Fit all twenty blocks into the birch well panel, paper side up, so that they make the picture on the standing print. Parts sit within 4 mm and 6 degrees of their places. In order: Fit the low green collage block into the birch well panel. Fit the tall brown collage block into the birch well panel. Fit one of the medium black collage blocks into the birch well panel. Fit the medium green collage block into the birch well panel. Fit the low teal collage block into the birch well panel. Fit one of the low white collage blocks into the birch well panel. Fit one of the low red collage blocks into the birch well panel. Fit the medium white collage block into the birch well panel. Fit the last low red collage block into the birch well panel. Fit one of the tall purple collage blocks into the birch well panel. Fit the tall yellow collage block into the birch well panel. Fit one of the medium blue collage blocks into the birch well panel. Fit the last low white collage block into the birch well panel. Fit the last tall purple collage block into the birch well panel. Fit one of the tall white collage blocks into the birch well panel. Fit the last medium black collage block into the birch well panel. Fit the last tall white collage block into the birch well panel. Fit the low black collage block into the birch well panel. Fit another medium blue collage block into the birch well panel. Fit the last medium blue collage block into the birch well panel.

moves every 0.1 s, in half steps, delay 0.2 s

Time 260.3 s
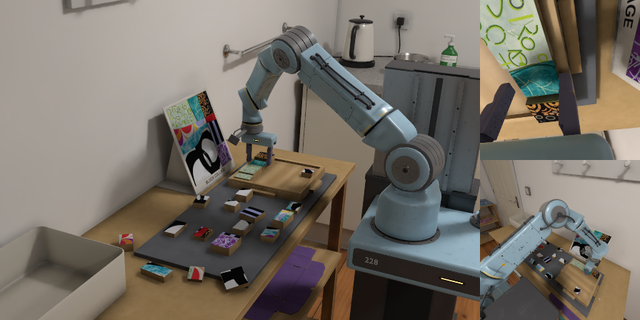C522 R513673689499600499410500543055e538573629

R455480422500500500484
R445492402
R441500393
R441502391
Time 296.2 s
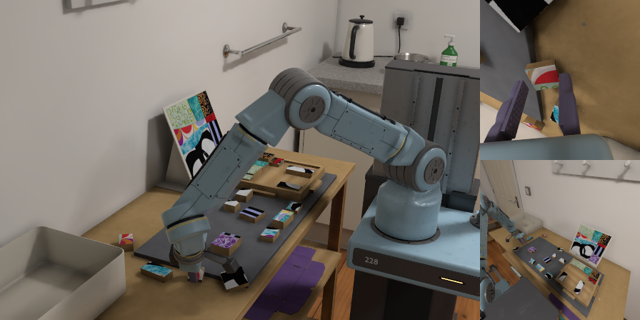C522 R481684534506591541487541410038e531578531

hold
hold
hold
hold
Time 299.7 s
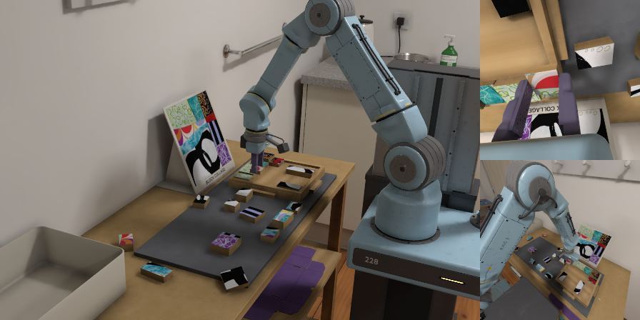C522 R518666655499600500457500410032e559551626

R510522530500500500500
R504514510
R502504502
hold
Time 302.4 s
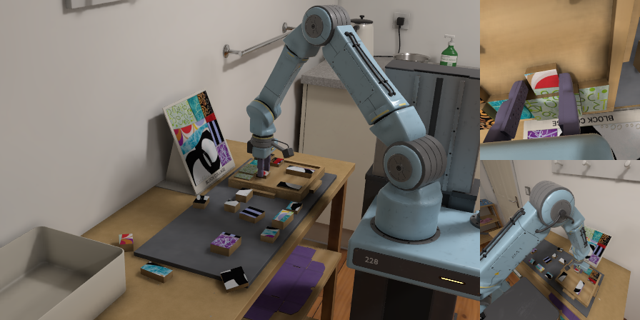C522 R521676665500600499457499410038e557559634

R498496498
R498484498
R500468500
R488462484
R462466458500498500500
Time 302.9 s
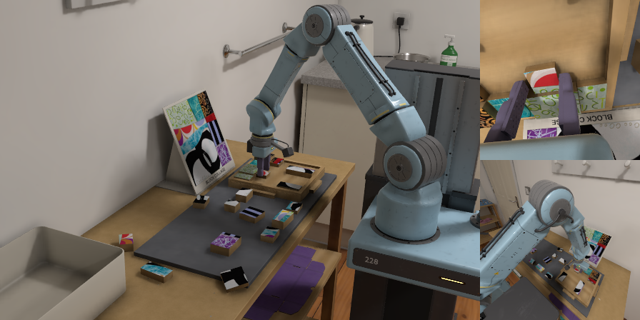C522 R520674665500600499457499410038e558556632

R439480431500492498519
R425490415500484500500
R419498405498482500500
R417500401498480500500e456508458
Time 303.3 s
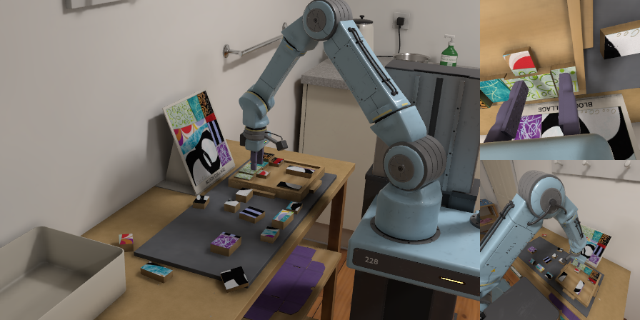C522 R511668654500600500461500408041e553553623

R415502401500478500500e456512458
R417502401500478500500
R417500403500478500500
R417500403500480500500
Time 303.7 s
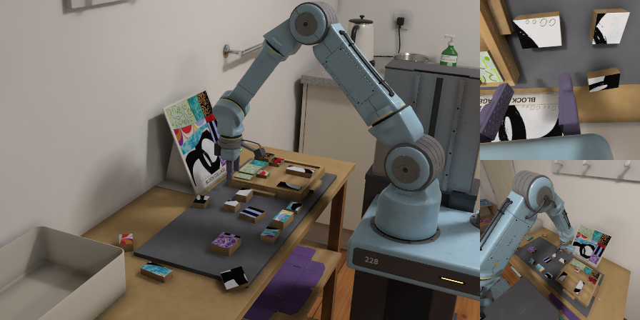C522 R493668632500600499476499403057e543556613

R417502403500480502500
R417502401498478502500
R417500403498478500500
R415500403500480500500
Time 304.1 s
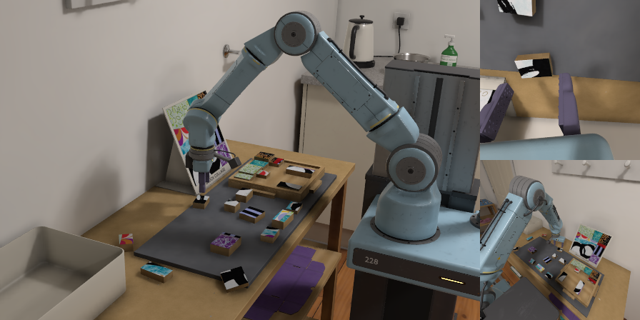C522 R475668611500600499492499400057e533561602

R417502403500480500500
R417502403500478500500
R415502403500480502500
R417502405500482502500e454566452
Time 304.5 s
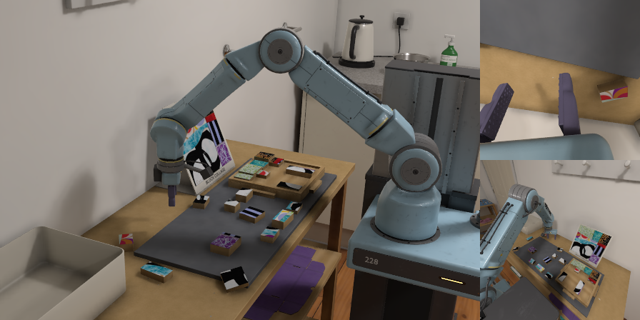C522 R457668589501600498508498400057e522571590

R427512415500486502500
R443532435
R462540458500498500500
R482538480
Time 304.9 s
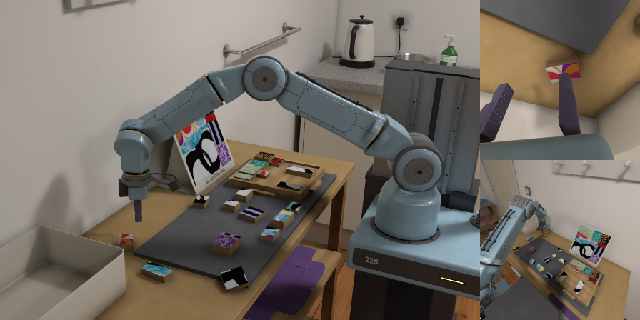C522 R441670570501600498520498402057e513586579

R494526496
hold
hold
hold
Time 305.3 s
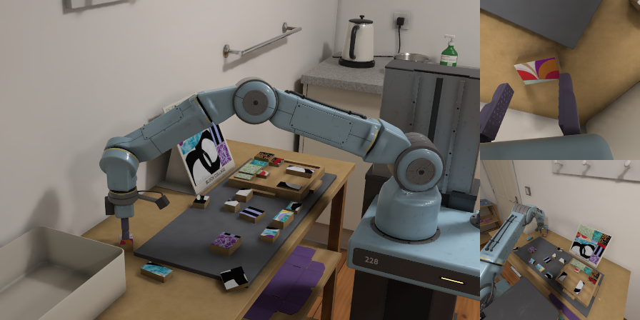C522 R437677566501600498520498402057e511593577

hold
R502512500498500502500
R502522500
R502524500
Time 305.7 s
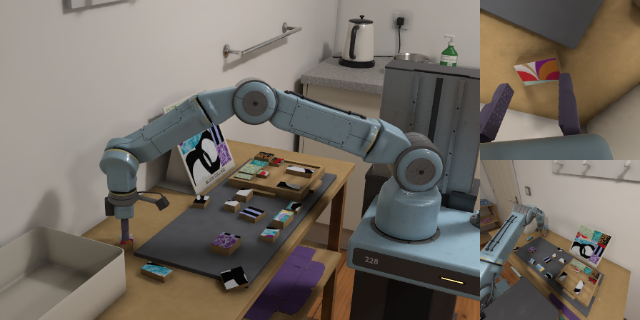C522 R437678566500600498520498402057e511592578

R500520498
R500514500
R500506500500500500488
hold
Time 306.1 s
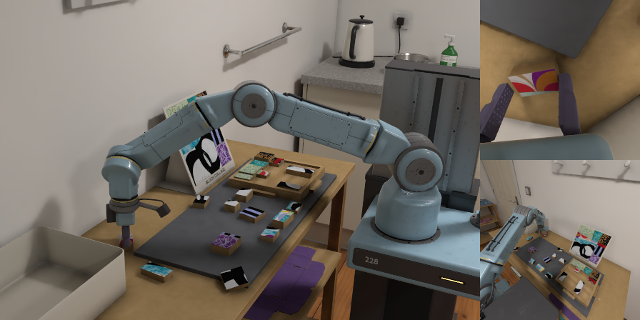C522 R437682566500600498520498402057e510595578

hold
hold
hold
hold
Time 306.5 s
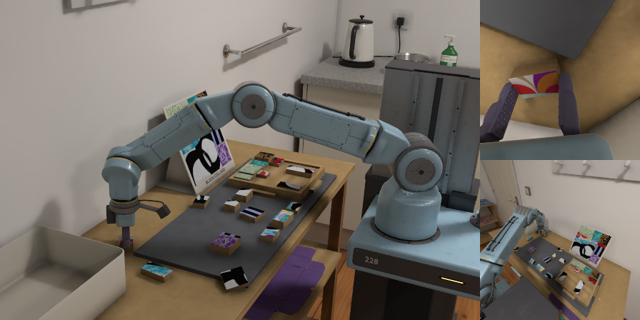C522 R437682566500600498520498402050e510595578

R500500500500500500490
hold
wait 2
R500498500
R500484500
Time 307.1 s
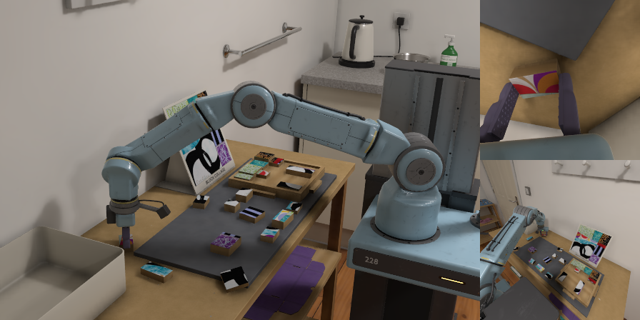C522 R437682566500600498520498402049e510595578

R500466502
R502444504500502500500
R508428510500504500500
R534434538500510500500
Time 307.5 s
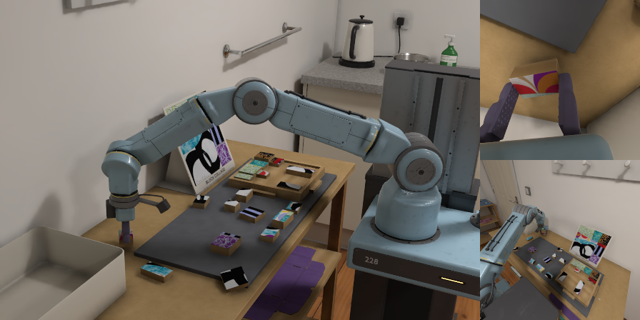C522 R438675566500600497519498402049e511590578

R561452569500514500500
R577474589500518498500
R581490591500520498500
R583500591500522498500e548442556
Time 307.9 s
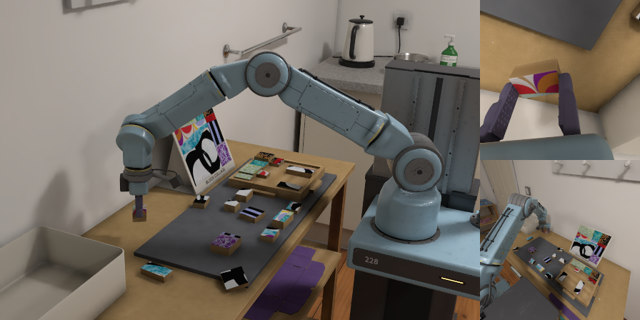C522 R447665577499600498512498401049e517578583

R585500593500522500500
R583498591500522500500
R583498591500522498500
R585500593502522498500
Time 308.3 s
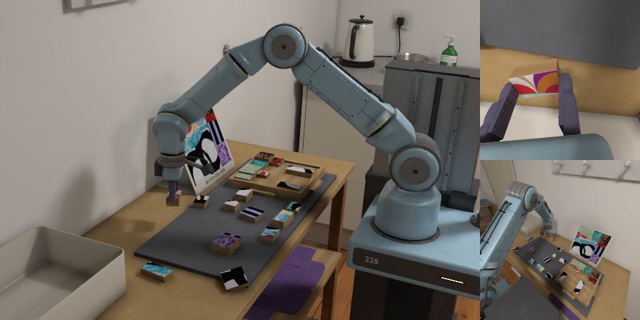C522 R467664599499600498493498400049e531562597

R583500593502520500500
R583498591500520500500
R585498593500522500500
R585500593500522498500
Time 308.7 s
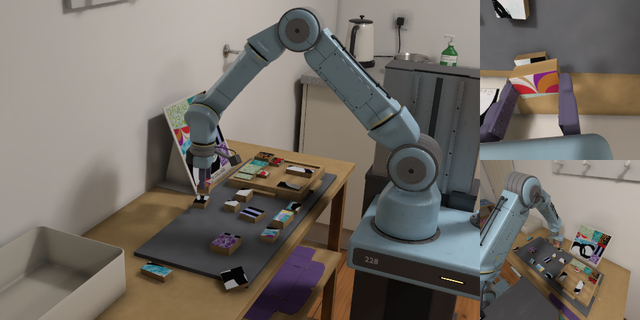C522 R485664619499600499477498403049e541555606

R581500589500520498500e546486548
R581500589500520500500e548488548
R581502585500518500500e546490544
R571506573500512498500e538496540
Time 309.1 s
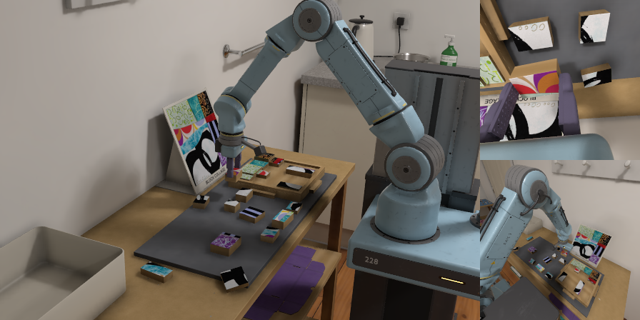C522 R503664639499600499462499407049e551551616

R555512558
R536518538500502500500
R518520520
R508512508
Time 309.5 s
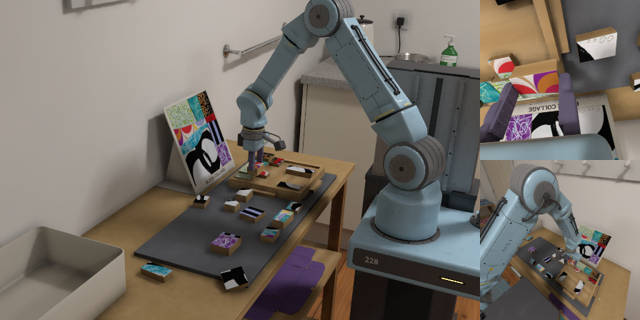C522 R514666652500600499457499410049e556551623

R502504502
hold
hold
hold
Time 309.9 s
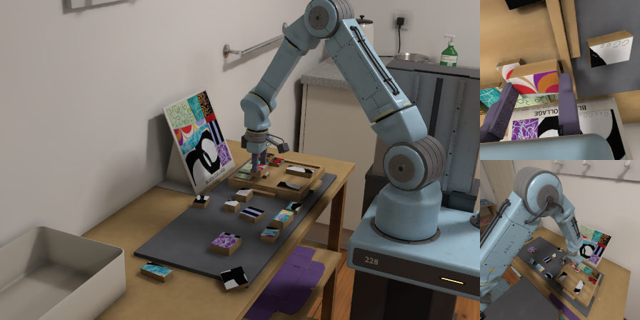C522 R516668653499600499457499410049e557552625

hold
R500504498
R500506498502498500500
R500508498
R500508500500500500500
R500508500
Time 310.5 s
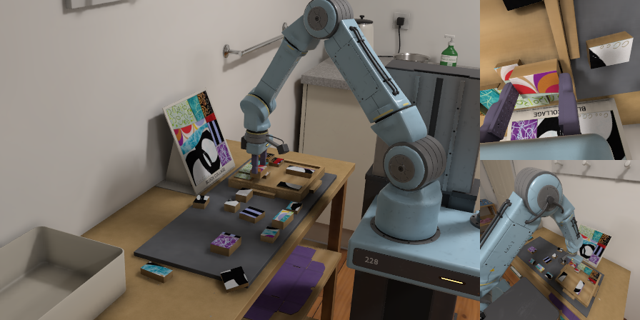C522 R516669653499600499457499410049e556552625

R500508500
R500508500
R500510500
R500510500
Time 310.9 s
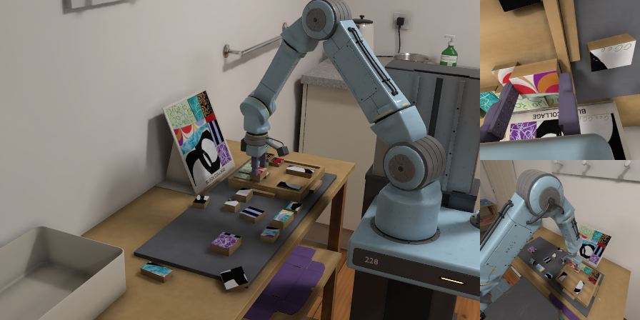C522 R516671653499600499457499410049e555554626

R500508500
R498508500
R496510502
hold
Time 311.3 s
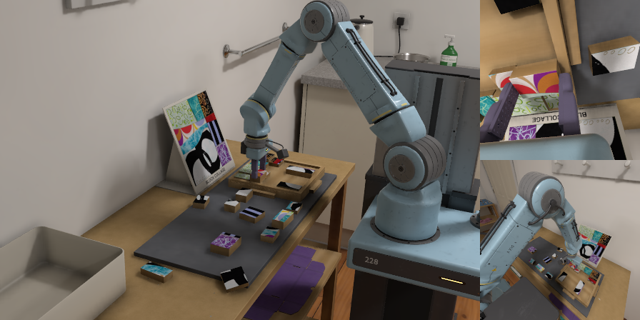C522 R516673653499600499457499410049e554555627

R498504500
hold
hold
R500502500500500500510
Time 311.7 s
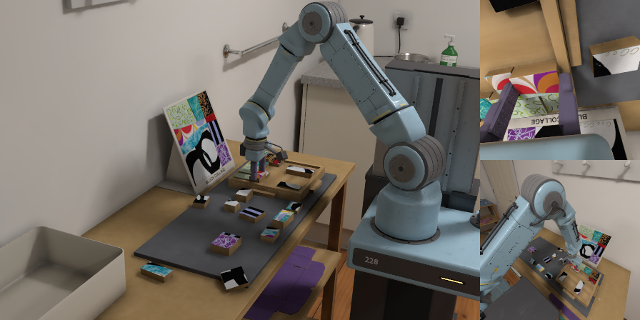C522 R515674653499600499457499410049e553556627

R500502500500500500506
hold
hold
hold
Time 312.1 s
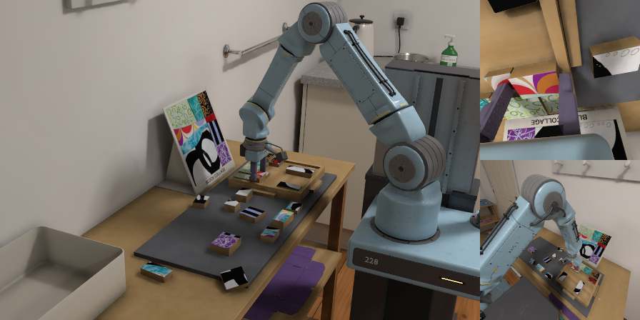C522 R515674653499600499457499410055e553556627

R500498498
R498492496
R498478496
R502464492
R510466464
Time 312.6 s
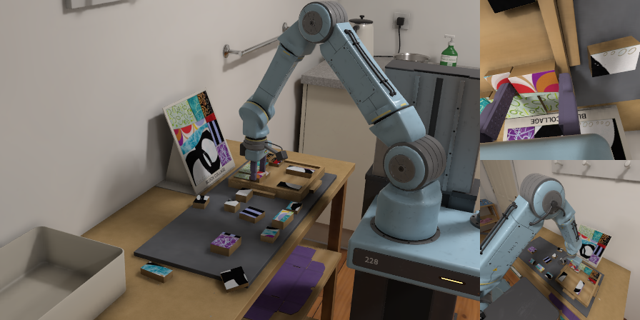C522 R515672653500600499457499410055e554554626

R517476428500502500517
R523488398
R529496384500504500500
R531500378
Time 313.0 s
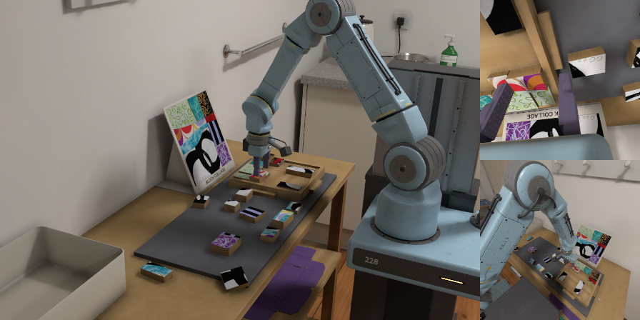C522 R518667642499600500456499410062e557549620

R529500378500504498500
R529500380498504498500
R527504384498504500500
R523516402
